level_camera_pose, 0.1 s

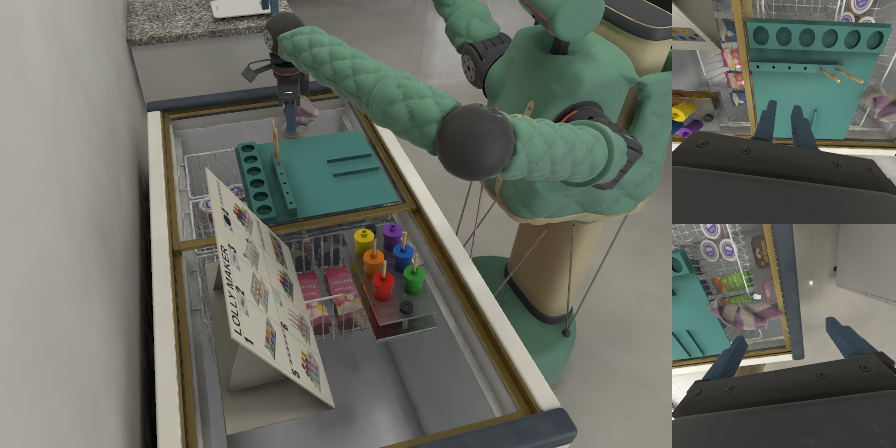R -189 633 1606, 0 100 0, -32 0 95, 110. L -102 690 1110, 1 100 0, -6 1 100, 22. Base. Camera 906, 0 67 74, 100 0 0
R453658651500600500468500595110 L475673527501600500494501600022 B500500500

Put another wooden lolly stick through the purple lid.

L467675540500600500493500600022
